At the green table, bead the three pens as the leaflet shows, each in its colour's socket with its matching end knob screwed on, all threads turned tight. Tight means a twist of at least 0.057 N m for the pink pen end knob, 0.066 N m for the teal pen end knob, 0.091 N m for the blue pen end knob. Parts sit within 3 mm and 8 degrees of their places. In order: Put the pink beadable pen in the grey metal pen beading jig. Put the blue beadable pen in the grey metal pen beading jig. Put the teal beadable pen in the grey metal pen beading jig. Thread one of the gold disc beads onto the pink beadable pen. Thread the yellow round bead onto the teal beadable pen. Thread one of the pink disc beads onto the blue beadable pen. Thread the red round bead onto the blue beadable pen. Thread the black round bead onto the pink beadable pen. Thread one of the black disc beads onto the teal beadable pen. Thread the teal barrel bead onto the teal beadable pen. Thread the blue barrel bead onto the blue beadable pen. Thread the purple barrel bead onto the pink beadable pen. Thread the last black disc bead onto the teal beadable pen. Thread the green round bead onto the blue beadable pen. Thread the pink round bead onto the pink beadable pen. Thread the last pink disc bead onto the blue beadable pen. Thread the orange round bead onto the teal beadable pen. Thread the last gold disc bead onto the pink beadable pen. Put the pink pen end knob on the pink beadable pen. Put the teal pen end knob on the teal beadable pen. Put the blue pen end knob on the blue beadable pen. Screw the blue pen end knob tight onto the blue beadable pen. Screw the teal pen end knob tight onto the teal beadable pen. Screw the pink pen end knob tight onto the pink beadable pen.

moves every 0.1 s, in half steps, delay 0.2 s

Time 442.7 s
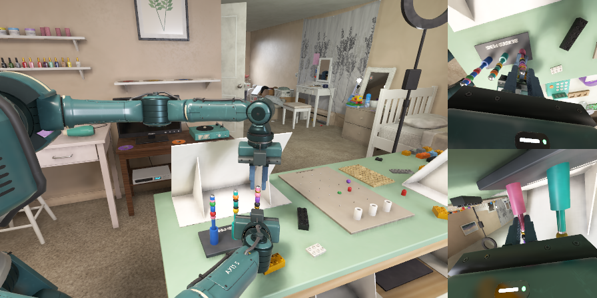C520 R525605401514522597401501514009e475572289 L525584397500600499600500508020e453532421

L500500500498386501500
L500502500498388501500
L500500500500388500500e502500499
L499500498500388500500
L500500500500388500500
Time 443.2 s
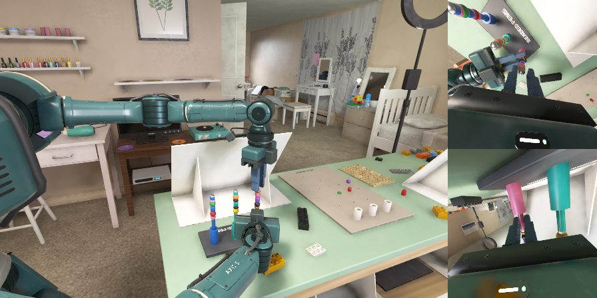C520 R525605401514522596401501514009e475571289 L525583397501600499543501590020e453533420

L500500500500386500500
L500500500500386500500e502498499
L500500500498388501500
L500500500498388501500
L500502500500388500500
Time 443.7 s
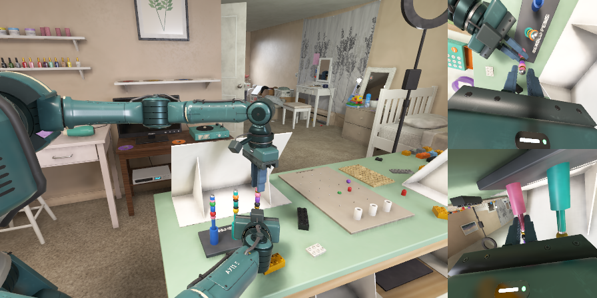C520 R525605401514522597401501514009e475571289 L525583397501600499444501583020e453534420

L500500500500388500500
L500500500500388500500e500502500
L500500500500386500500
L500500500500386500500
L500500500500390500500
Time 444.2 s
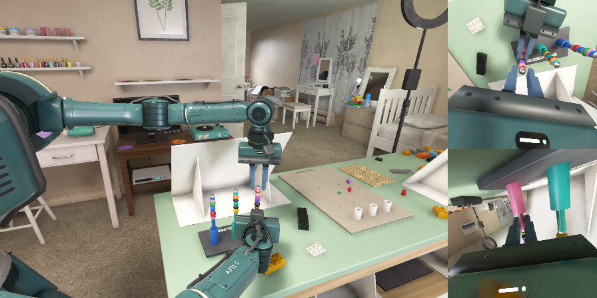C520 R525605401514522597401501514009e475571289 L525583397501600499400500493020e453536420

L500500500500398500500e500500500
L500500500500410500500
L500498500500446500500
L500500500500480500500
L500500500
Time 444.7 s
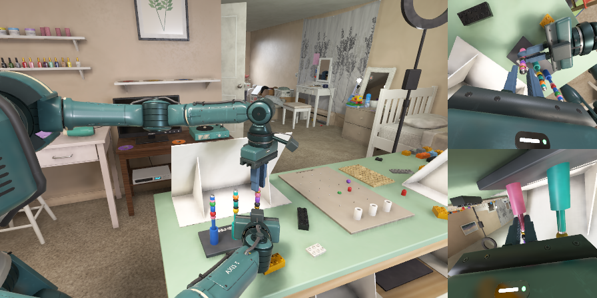C520 R525605402514522596401501514009e475571289 L525583397500600499438499422020e453536419

hold
L500500500500502500480
hold
hold
L500500500
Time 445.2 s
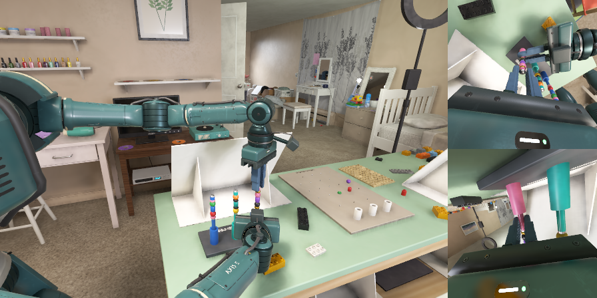C520 R525605401514522597401501514009e475571289 L525583397501600499439499421013e453537419

L500500500500506500500
L500500500500536500500
L500500500500572500500
L500500500500596500500
L500500500500606500500
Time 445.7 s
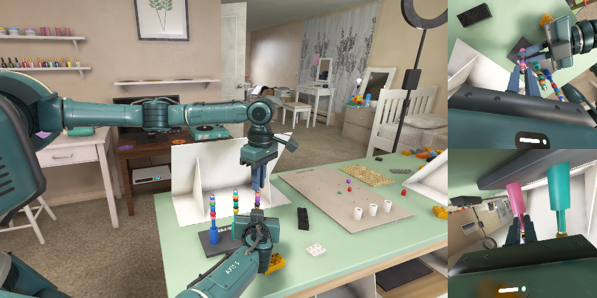C520 R525605401514522597401501514009e475571289 L525583397501600499420500440012e453536419

L500500500500612500500e501492502
L498500501500612500500
L498500501500612500500
L500500500500614500500
L500500500501614502500e501492497
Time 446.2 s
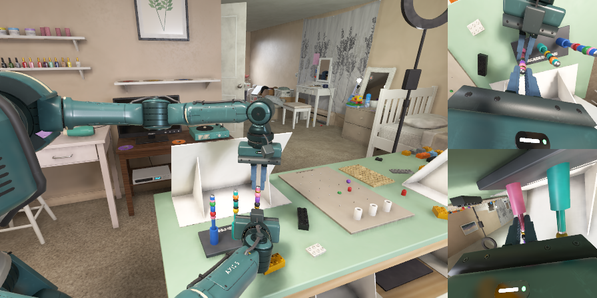C520 R525605401514522597401501514009e475571289 L525583397501600498407502537012e453535420

L500500500503612501500
L500500500502612499500
L498500501500612500500
L498500501500612500500e503492501
L500500500502614499500
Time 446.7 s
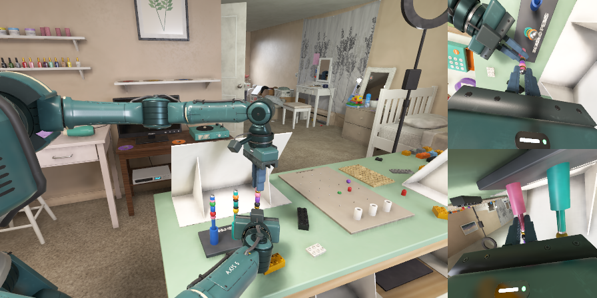C520 R525605402514522597401501514009e475572289 L525583397501600498485502599012e453534420

L500500500502614499500
L501500502503612501500
L501500502502612499500
L501500502500612500500e497488503
L498500501500612500500
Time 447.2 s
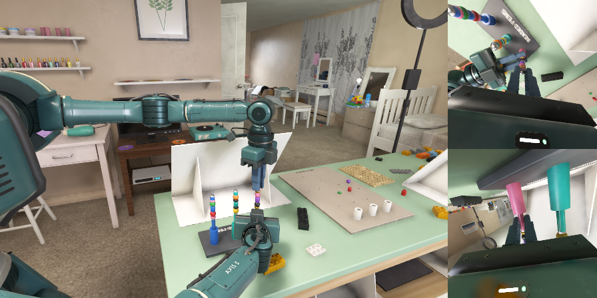C520 R525605402514522596401501514009e475571289 L525583397500600499578501563012e453533420

L500500500502614499500
L500500500502614499500
L501500502500612500500
L501500502500612500500
L498500501502612499500e501494502
